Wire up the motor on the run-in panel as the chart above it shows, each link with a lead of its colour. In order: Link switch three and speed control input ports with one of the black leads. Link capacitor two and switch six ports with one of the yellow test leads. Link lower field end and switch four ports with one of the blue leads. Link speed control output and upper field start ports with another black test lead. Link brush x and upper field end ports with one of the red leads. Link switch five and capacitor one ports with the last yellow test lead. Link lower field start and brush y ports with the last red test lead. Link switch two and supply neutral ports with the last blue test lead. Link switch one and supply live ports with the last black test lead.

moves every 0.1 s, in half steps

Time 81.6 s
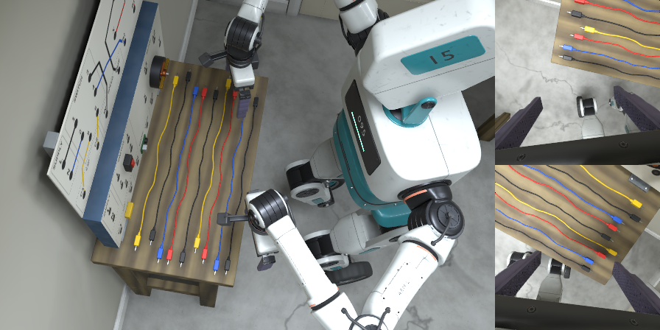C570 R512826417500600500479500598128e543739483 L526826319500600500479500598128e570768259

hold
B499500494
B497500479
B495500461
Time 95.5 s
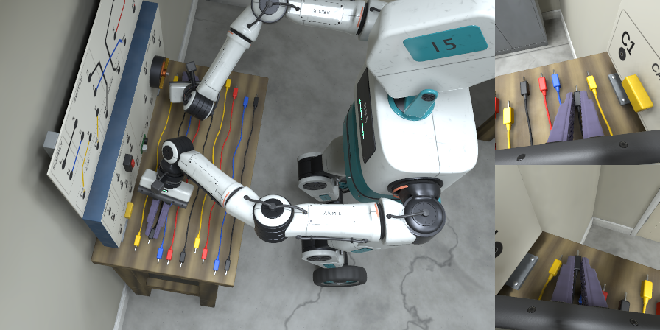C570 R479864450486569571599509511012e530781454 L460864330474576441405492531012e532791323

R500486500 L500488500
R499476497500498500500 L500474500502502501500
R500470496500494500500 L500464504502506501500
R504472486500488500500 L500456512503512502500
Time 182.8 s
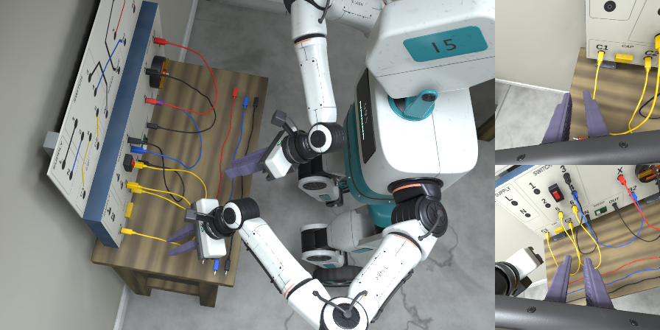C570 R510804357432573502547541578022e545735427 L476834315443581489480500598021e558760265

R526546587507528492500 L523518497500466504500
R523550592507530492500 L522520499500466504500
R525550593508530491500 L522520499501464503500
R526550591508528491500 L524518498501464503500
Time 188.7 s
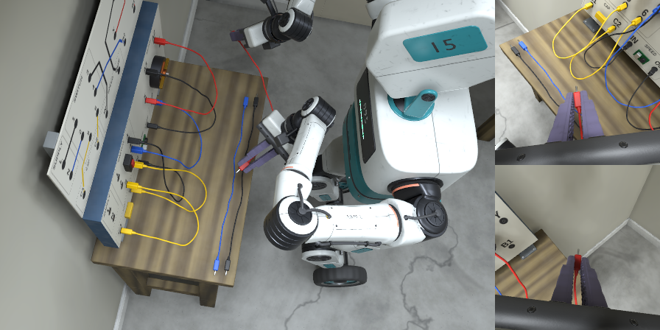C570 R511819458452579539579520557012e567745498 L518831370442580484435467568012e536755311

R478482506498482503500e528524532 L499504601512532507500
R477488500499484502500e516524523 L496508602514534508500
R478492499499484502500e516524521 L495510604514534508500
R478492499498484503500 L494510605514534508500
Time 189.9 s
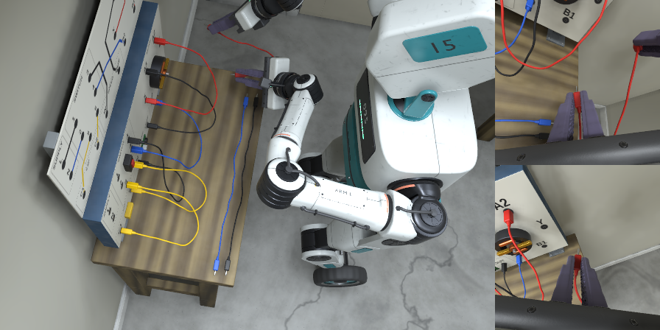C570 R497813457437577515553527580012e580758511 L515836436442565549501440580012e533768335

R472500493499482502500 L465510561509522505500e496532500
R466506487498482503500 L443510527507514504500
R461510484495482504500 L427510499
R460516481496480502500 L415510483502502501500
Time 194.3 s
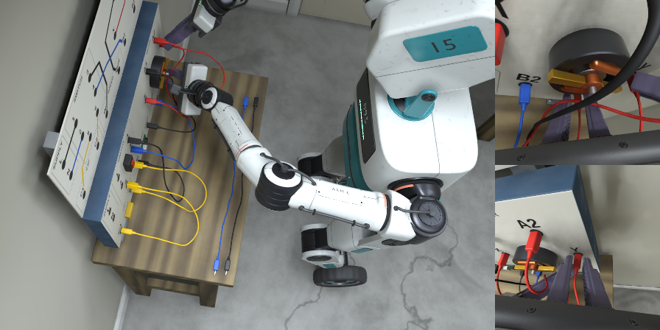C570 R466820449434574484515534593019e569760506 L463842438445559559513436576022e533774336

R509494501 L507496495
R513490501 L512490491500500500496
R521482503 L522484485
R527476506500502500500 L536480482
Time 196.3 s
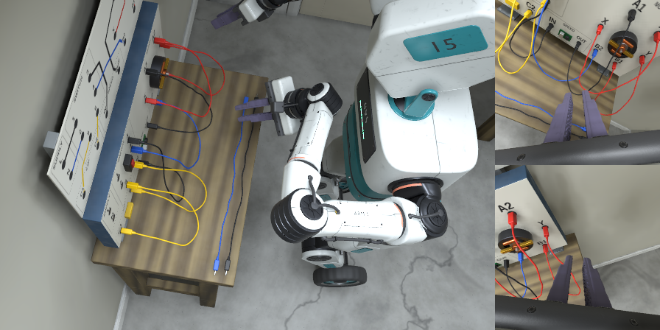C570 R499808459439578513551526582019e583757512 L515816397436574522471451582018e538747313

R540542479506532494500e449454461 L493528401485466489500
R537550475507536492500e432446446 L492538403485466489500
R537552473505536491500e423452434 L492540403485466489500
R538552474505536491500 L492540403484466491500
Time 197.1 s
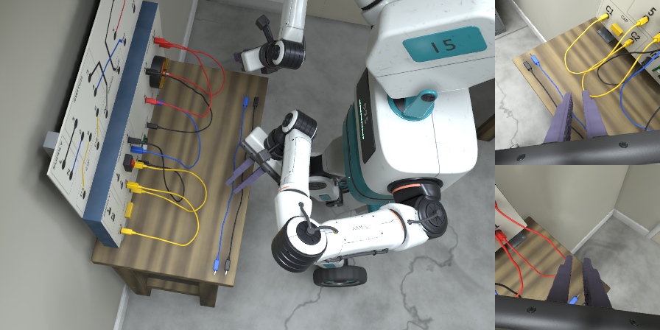C570 R516830448464581547588513545019e552745484 L511832354449582475427475564018e539752300

R538552474504536493500 L492538403485466489500e502516473
R538552474506536494500 L493540404485468489500e503516474
R537550473506536494500 L492540405486468492500
R534550473504536493500 L490540406486468492500
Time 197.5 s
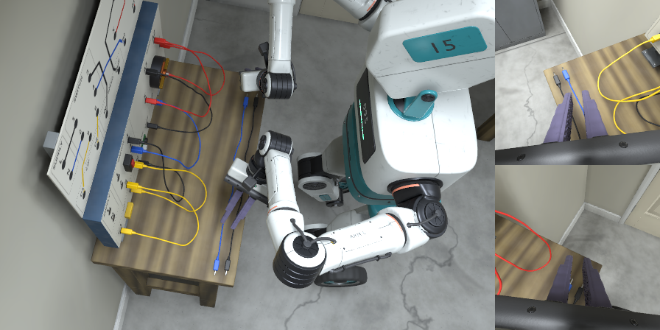C570 R525842441486579559599506516019e540751468 L509842330467582453410488542018e539756294

R523552472504536493500 L487544411487468490500
R508554470504532493500 L483548421487470490500
R489552468504528493500 L480554435488474493500
R474548469503524495500 L475554451490478494500
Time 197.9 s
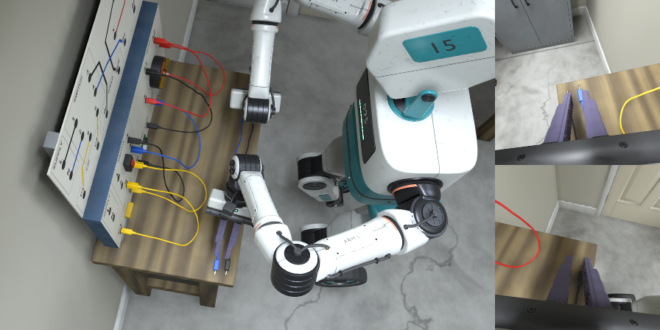C570 R526854434505577564600501491019e533761456 L505854313485578440402498522018e538764291

R474538473501518498500 L480544467493484496500
R481526482500510500500 L486530480497490498500
R491512492500504500500 L493514492
hold
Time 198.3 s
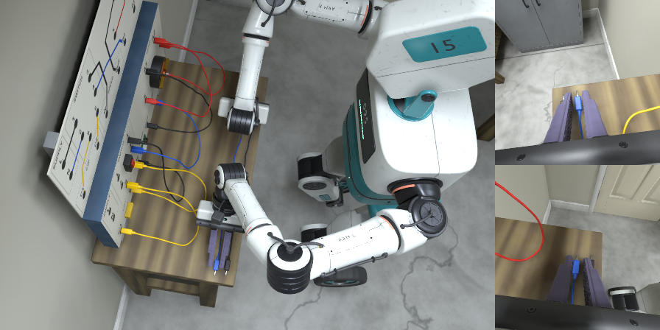C570 R522859431511576564599500484019e531768450 L503859309490577437401500515018e537770293

hold
hold
hold
R498508499 L499506502
R498516499 L499514502
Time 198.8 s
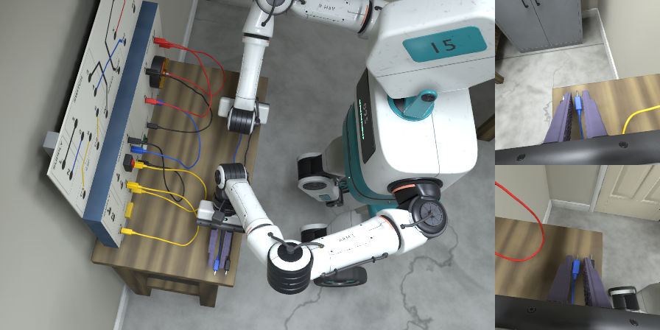C570 R522859431510576564599500484019e531768450 L503859310490577437401500516018e537770293

R500522500e498508492 L502522501498502499500
R500524500 L502524501
R500520500 L500520500
R498514499 L499514502
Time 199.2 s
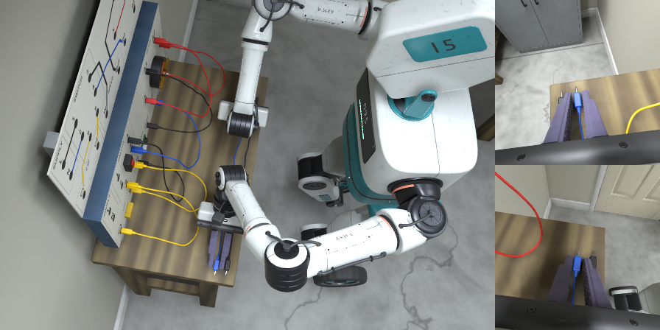C570 R522864431510576564599500484019e530771448 L503864310490576436401500516018e536773295

hold
L500502500
R500500500500498500481 L500500500500500500482
hold
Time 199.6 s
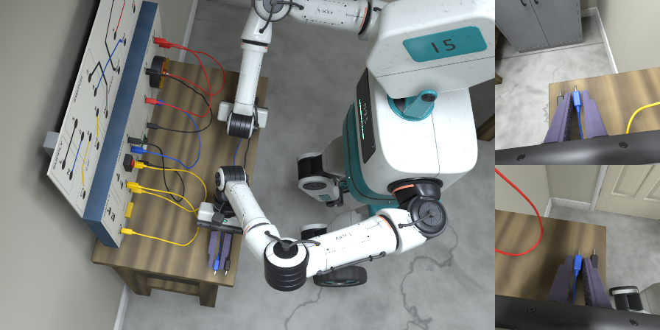C570 R522865431510576564599500485019e530771448 L503865310490576436401500516018e536773295

hold
hold
hold
hold
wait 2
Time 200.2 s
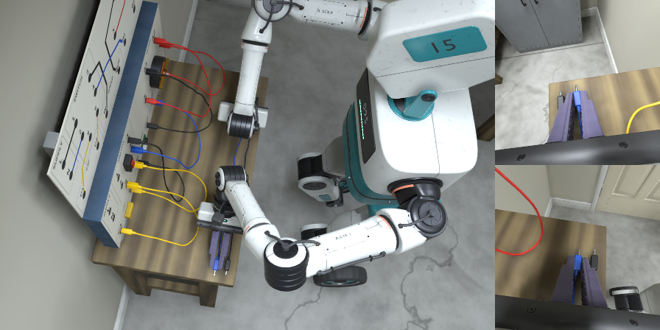C570 R522865431510576564599500485012e530771448 L503865310490576436401500516012e536773295

R500494500 L500494500
R500486500 L500486500
R499474497 L496472500502502501500
R500466493497496501500 L490460501502506501500
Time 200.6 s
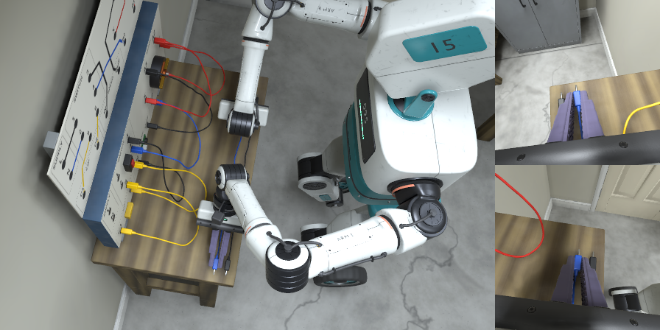C570 R522862431510576564599500485012e530769449 L502862310489577437401500517012e536771294

R497460482495486504500 L474446506503514502500
R494456474496478507500 L457436510503520502500
R492452463495472509500 L444428514505528503500
R492452454492468509500 L438426515506532506500
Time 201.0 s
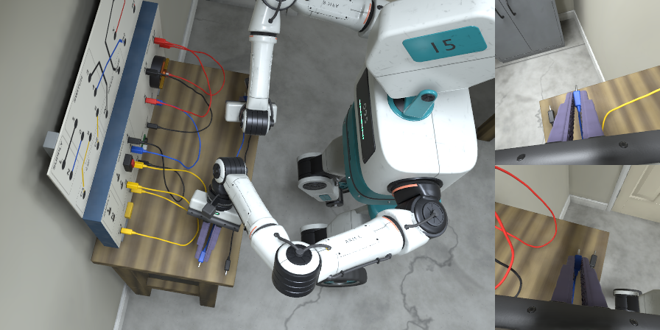C570 R520851424493580560600505504012e532761448 L492846312476579443406497535012e539763291

R491450444492466509500 L445434515508534507500e523456476
R490448434494466510500 L455448513506536506500
R491444423494466510500 L467462509506536506500
R491442416491466511500 L478474506509536505500
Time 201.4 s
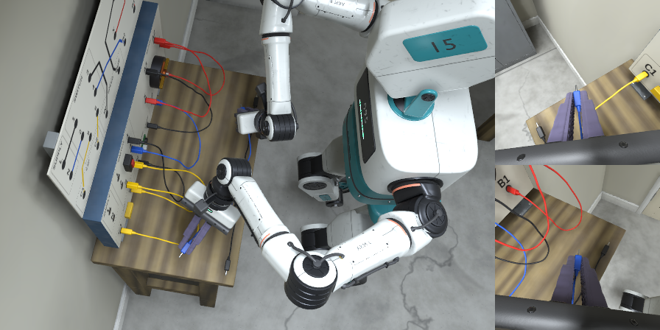C570 R518839408472581551595514529012e534753442 L483835315459580456420491559012e544755284

R490440413491466511500 L484480507509536505500
R491440412492466509500 L486480508507534504500
R488440412492466509500 L484480507507534504500
R486444413491466511500e521466473 L482478508509536505500
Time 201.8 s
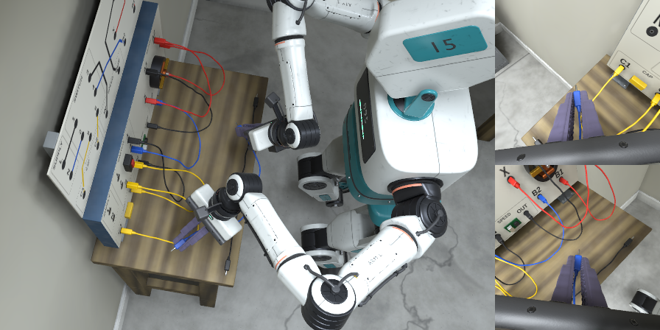C570 R516825388454581536582524552012e538745435 L479831317447580474439484577012e552755274

R474450413491468511500 L481478510509536505500
R461456415492468509500 L475476511508534507500
R449464417492470509500 L469474514508534507500
R442468417492472509500 L466474515507536504500
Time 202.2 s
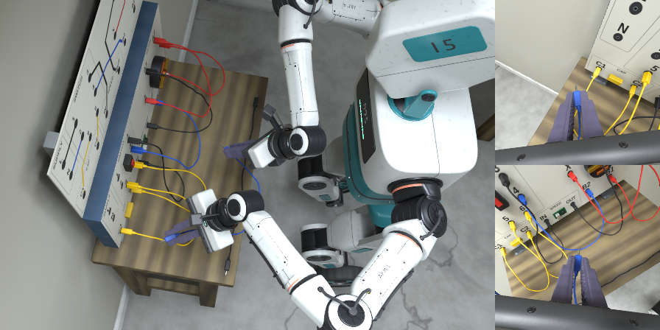C570 R507816369442579519566532568012e540742429 L473825319439579495463477590012e559757265

R438470415492470509500 L463472516507536504500
R437474417492470509500 L463472516507534504500
R432480430492472509500 L466478515507532504500
R426488443492472509500 L467480513507530504500e506502494
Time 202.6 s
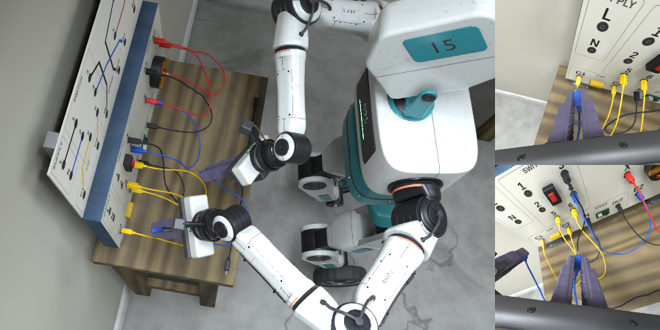C570 R492810353434575502548540578012e540744425 L466820323438577515487471595012e562759262

R420500463492474509500 L466484510506524506500
R414508480493474508500 L469486510504520505500
R409516489493474508500 L470490508502520504500
R409518493493476508500 L470492508503518502500
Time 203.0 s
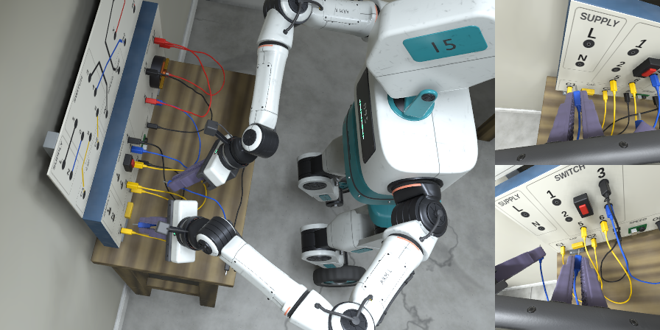C570 R473812348431571485529546584012e536750429 L459817325439575528504468595012e561760263

R413518494495478509500 L471492506503516502500
R420516495495480509500 L474494506502516504500
R439514497495484504500 L481494505502512504500
R459510499496488502500 L486496504502508501500
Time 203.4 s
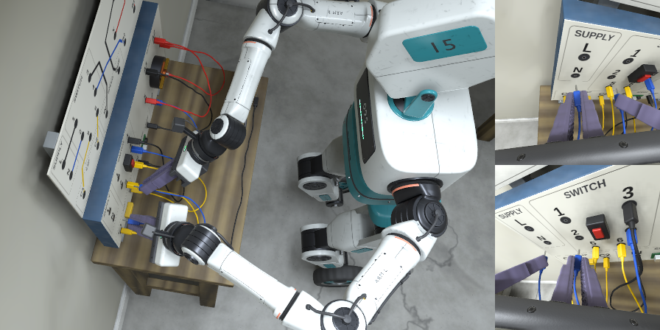C570 R459815346431567474516549586012e533757433 L454816326441573535513466593012e558763264

R481504501
R495502501
hold
hold
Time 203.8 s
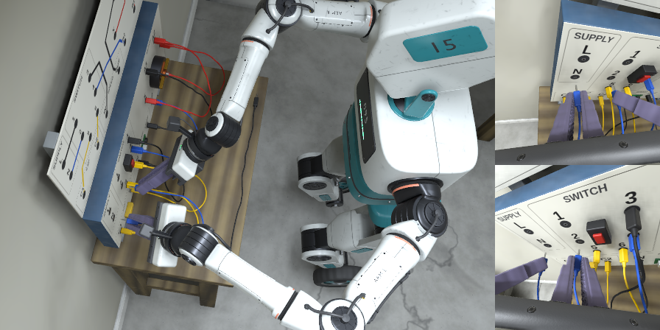C570 R457815346431567472514550585012e533759433 L453816326442573536515466593012e558763265

hold
hold
R493500500499500502500 L492500502501500503500
R485502503 L482500503
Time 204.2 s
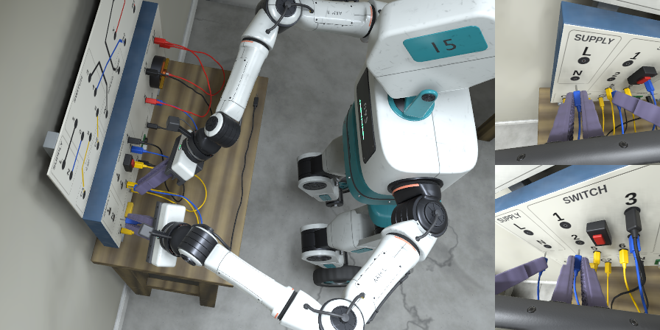C570 R456815346430566472513550585012e533759433 L452815326441572536515466593012e557763265

R480502502 L480502502501500503500
R480500502 L482502503
R483500502 L482500503
R482500503 L480498502
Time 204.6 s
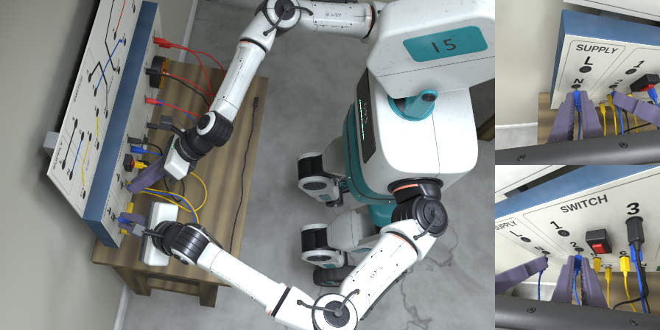C570 R452815347431566472513550585012e532760432 L448816327441572536515466593012e555764267

R476500505 L477500503
R472502505501502503500 L472500505501498503500
R469502505 L467500504501498505500
R462502506500502504500 L459500506500498507500
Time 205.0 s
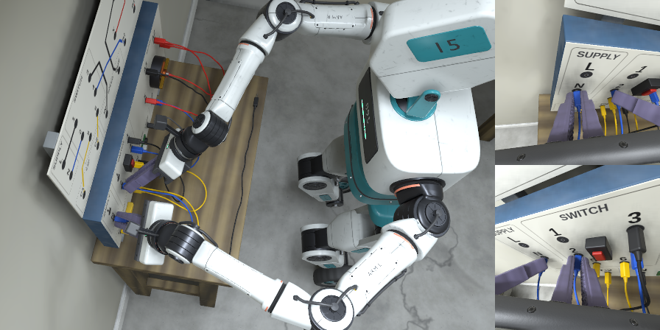C570 R449815347431567473514550586012e532762431 L445816327441572536515466593012e552765270

R466502506 L462500506
hold
R469502505499502506500 L467500504502498508500
hold
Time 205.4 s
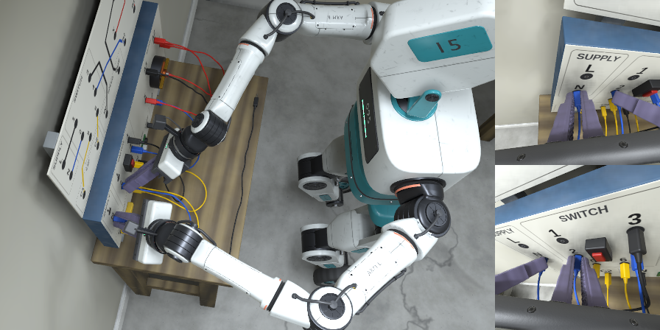C570 R449815347430566472514550586012e532762430 L445816327441573536515466593012e551765271

hold
R482502503500502504500 L480500502503498506500
R495502501499500502500 L493500500501498505500
R502502501 L500500500501500503500
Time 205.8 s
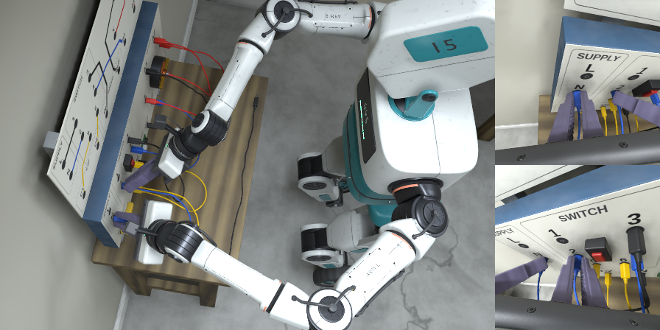C570 R449815347430566472513550585012e532762431 L445816327441572536515466593012e552765269

R505502499 L505500499
R508502498 L506500497
hold
L506500497500500500500
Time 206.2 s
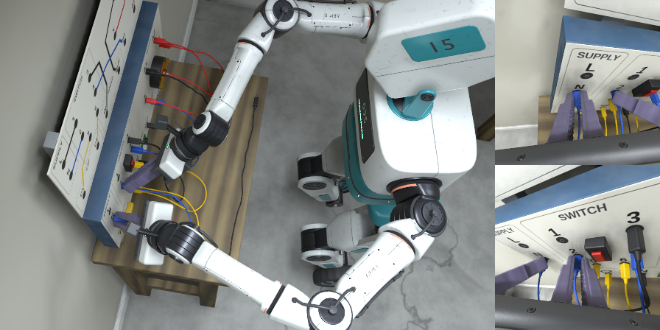C570 R449815347429565472513551585012e532761432 L445816327440571536515466593012e553765268

hold
R506500497499498497510 L506500497500500500510
R504500498499498497508 L504498498498500499508
R501500498 L501498498
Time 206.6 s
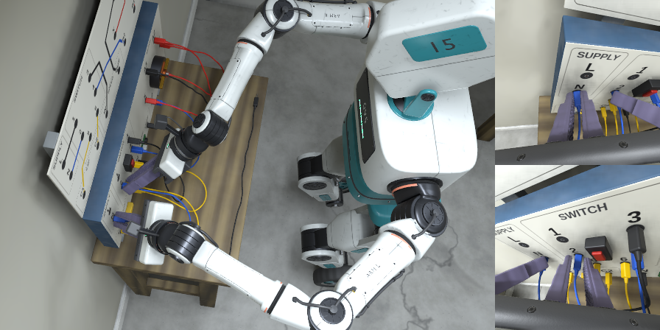C570 R449816347430566471513551585022e532761432 L445816327440571536515466593012e553765269

R500500500501500498500
hold
R503500502 L502502501
R505500503 L504500500
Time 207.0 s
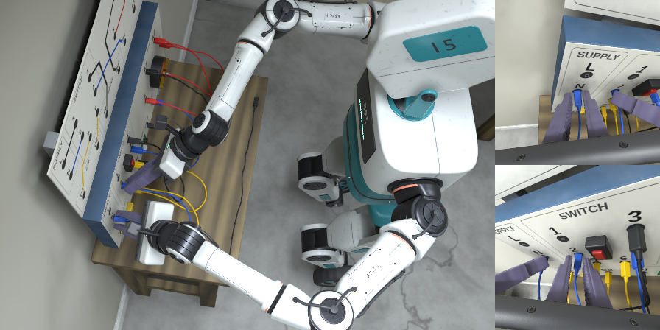C570 R450816347431566472513550585020e532761432 L446816327440572536515466593020e553765269

R510494503 L508496498
R514490504 L515488495
R523478504 L523480492e517486487
R535468504500502500500 L529470494e523480484
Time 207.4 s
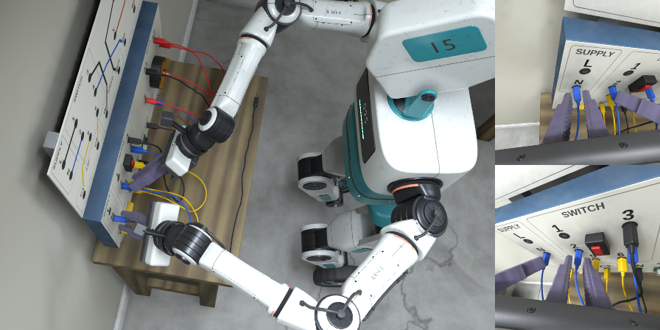C570 R453813348430566472513550585020e532759434 L449813326440572536515466593020e556763266

R546458504501504498500 L540468498501498498500
R558452504501508498500 L551474500499494497500
R574454513503514495500e522444506 L567492493497488498500
R584460526504520493500 L580512482497482498500
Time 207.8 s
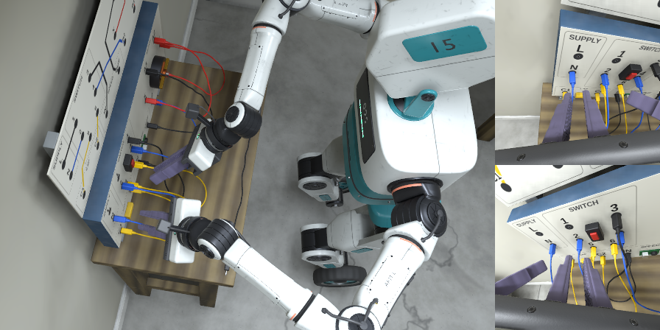C570 R468802351430568478521549585020e536749436 L463809325438573530508468594020e563759261

R591466534507524492500 L589528471498478496500
R594472541508524491500 L589536466496476495500
R595474544506526490500 L589540466496476495500
R591480546505528491500 L586540467494474494500e545514475
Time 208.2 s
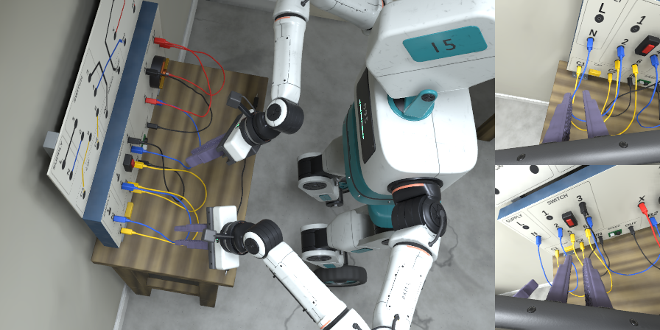C570 R486796358431572492537544582020e542738438 L480815318436574519492470595020e576762252

R582500550508530491500 L573542470494472494500e530506485
R568522558509530489500 L557544478494470494500
R556544567507532488500 L541548485493468492500
R547560574507534488500 L531548490493466492500
